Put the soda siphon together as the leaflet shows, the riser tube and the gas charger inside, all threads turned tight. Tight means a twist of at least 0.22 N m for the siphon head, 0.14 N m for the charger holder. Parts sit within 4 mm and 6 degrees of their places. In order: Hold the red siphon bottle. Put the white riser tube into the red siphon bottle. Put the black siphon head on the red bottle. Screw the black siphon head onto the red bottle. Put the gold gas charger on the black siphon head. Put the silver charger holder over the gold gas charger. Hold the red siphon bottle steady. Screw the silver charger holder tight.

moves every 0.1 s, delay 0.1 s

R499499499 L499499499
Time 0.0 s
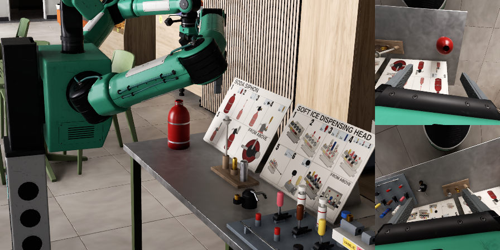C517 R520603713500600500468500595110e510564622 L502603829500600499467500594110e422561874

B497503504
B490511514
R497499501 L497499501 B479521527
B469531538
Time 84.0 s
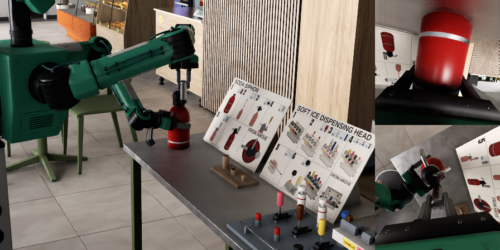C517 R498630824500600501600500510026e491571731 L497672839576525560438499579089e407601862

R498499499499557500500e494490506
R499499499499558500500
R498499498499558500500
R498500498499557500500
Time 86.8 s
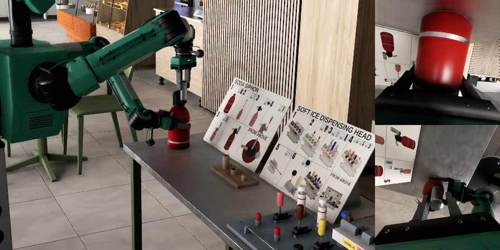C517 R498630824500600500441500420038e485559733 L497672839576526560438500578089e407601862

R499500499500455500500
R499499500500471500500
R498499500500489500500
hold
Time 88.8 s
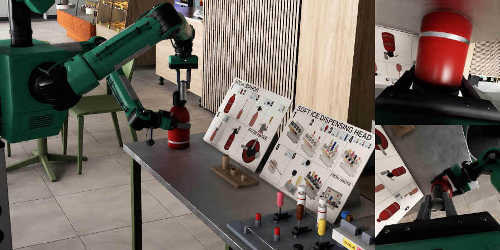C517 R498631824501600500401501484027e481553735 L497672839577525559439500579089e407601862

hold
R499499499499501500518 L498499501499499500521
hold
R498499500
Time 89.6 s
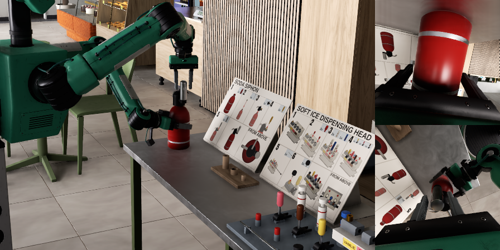C517 R498631824500600499401500488044e481553735 L497672840576526560438500579110e406601862

R504454492e498494498 L466493473e502498498
R509454484500500500516e495485488 L463488471e502496497
R516468477 L467488473e502497497
R518483475 L475488479e503496496
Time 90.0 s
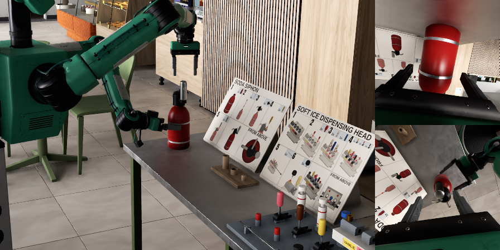C517 R500614821500600500401500488070e479547731 L484670829576526559438500579110e407600862

R512497482 L486494488
R505499493 L495496496
L498499501
hold
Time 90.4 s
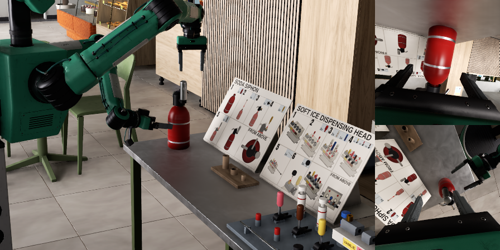C517 R505610814500600500401500488070e480545725 L478667824576526560438500579110e407599861

hold
hold
L499499498
R498500499 L499499498
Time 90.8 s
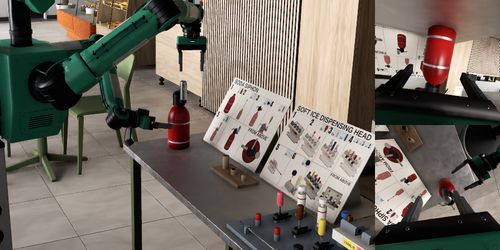C517 R505610814500600500401500488070e480545725 L478667824576526560438500579110e407599861

hold
hold
hold
hold
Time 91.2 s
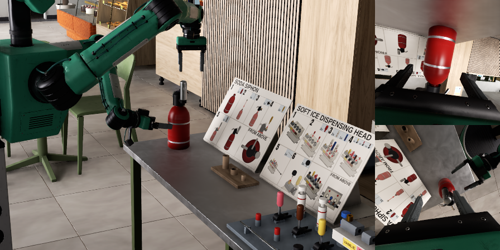C517 R505610814500600500401500488070e480545724 L478667823576526560438500579110e408599861

hold
hold
hold
hold
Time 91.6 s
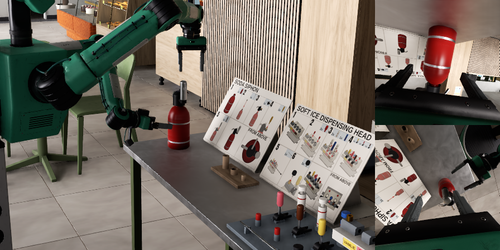C517 R505610814500600500401500488070e480545724 L478667823576526560438500579110e407599861

hold
hold
hold
hold
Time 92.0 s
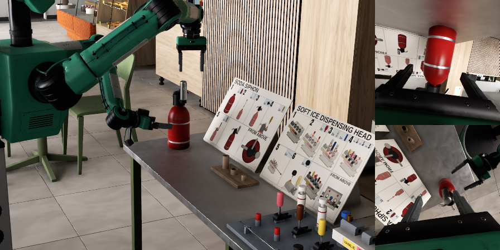C517 R505610814500600500401500488070e480545724 L478667823576526560438500579110e407599861

done
